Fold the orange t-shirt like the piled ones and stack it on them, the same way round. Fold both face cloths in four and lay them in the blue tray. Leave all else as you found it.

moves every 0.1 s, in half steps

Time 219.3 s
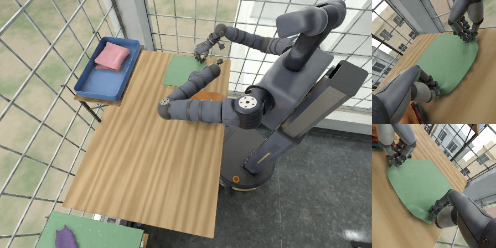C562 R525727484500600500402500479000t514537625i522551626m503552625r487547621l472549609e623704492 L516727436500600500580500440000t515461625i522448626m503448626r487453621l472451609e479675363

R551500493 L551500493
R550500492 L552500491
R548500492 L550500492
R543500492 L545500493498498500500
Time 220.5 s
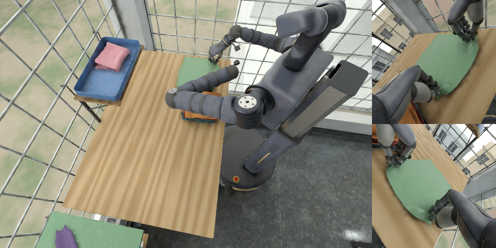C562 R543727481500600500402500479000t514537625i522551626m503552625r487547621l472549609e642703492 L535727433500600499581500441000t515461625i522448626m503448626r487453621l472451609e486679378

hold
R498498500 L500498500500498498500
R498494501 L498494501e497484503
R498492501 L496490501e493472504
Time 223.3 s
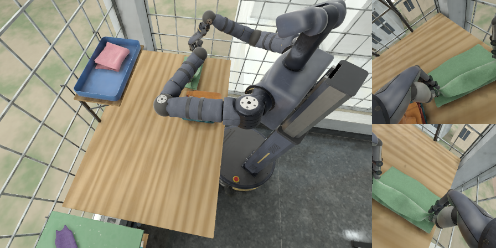C562 R514716489523595481405526515000t513537625i522551626m503552625r487547621l472549609e601692492 L503715441528595510595474482000t514461625i522449626m503448626r487453621l472451609e477666360

R471514507498512493500 L472514505501488494500
R478512507497510495500 L474512506501490494500
R482512506497508495500 L478512505500490494500
R484514504499508496500 L483514504499490496500
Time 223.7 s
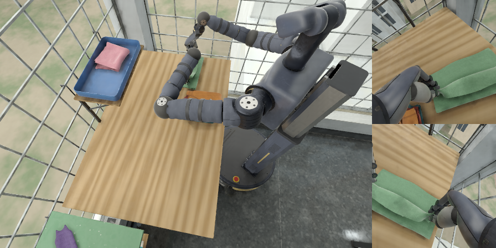C562 R509718490526594477407531522000t513537625i522551626m503552625r487547621l472549609e595690490 L498718443532594512594469489000t514461625i522449626m503448626r487453621l472451609e477668359

R484516504499508496500 L484516504501492496500
R486516505499506498500 L487516503501494496500
R487514503499506498500 L487514503501494496500
R489514503499506498500 L489514501501494496500
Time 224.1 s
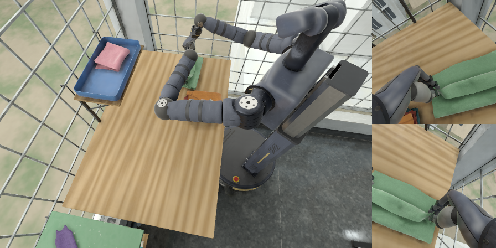C562 R506722491527593474409533526000t513537625i522551626m503552625r487547621l472549609e592690488 L495722444534593515594466494000t514461625i522449626m503448626r487453621l472451609e477670358

R491514502499504498500 L491516502
R494514500499504498500 L493514502500496498500
R493512502500504498500 L493512502500496498500
R495512503500504498500 L494510500
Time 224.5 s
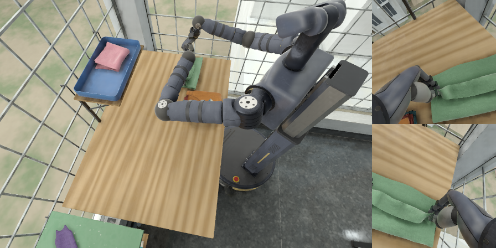C562 R504725491528592473411535528000t513537625i522551626m503552625r487547621l472549609e590690487 L494725444535592516594465496000t514461625i522449626m503448626r487453621l472451609e477672358

R498510501 L496510499500498498500
hold
L500502500
R500500500
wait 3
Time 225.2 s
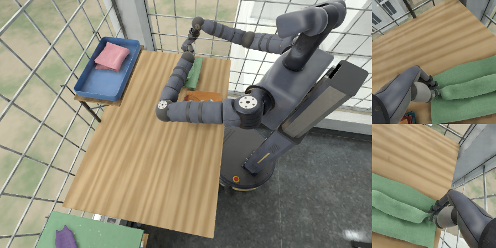C562 R504726491528592473411535529000t513537625i522551626m503552626r487547621l472549609e590690487 L493726444536592516593464497000t514461625i522449626m503448626r487453621l472451609e477672357

L502500500
hold
L501500502
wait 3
Rt506534484i497481491m501491495r500501500l500501500 Lt505465483i497519492m501510495r500499500l500499500
Rt504519492i499495498m501500498r500508501l497508501 Lt504481491i498507496m501501497r499492501l499493501
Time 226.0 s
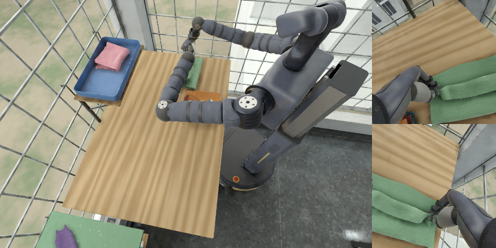C562 R504726491528592473411535529000t513537625i522551626m503552625r487547621l472549609e590690487 L494726444536592516593464497000t513461625i522449626m503448626r487453621l472451609e478672358

Rt502498498i499510500m501511500r500516501l498516501 Lt502503498i499491499m501489499r499484501l498480501
Rt502487500i499517500m501513500r500517500l500521500 Lt502515499i500485499m501487499r500481501l500480500
Rt502484500i499517499m500514500r501511500 Lt502517500i500482499m501486500r501488500l501488499
Ri499513499m500510500r501509499l502507499 Lt501515501i500486500m501489501r501492499l501494499
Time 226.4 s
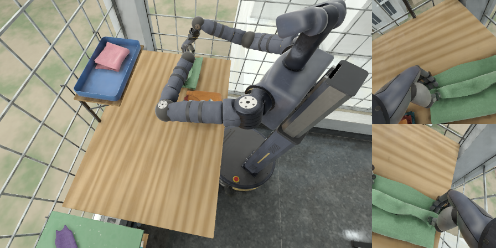C562 R504726491528592473411535529022t515528624i521565626m504565625r487564622l471569610e590690487 L494726444536592516593464497021t515472624i521436625m504435625r487435622l472432610e478672358

Rt500495500i500505499m500505500r500506500l501503499 Lt500505500i500494500m500495500r500495499l501497499
Rt499500500i501500500 Li500500501m500499500
Rt500501500i500499500 Lt500499500r500498500
Rr500501500 Ll500499500
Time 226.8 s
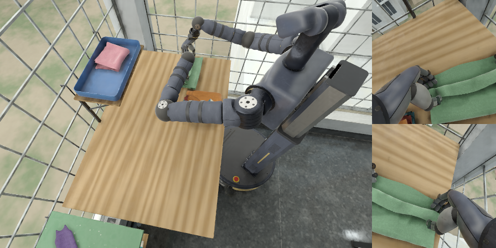C562 R504726491528592473411535529031t515524624i521570625m504570625r487569622l472572609e590690487 L494726444536592516593464497031t515477624i521430626m504430625r487430622l473429609e478672358

L500498498
R500498500 Lt500499500
L500498500
R500496500 L500496500
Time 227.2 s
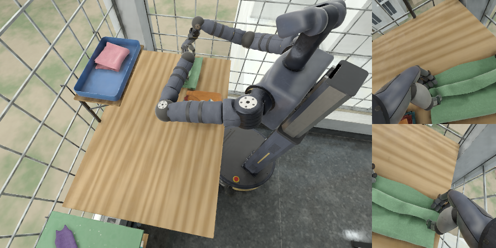C562 R504726491528592473411535529031t515524624i521570625m504570625r487570622l472572609e589690487 L494726444536592516593464497030t515476624i521431626m504431625r487430622l472428609e477672357

R500496500 L500494500
R500492498 L500494500
R500490498 L502492500
R500488500 L502488500500502502500
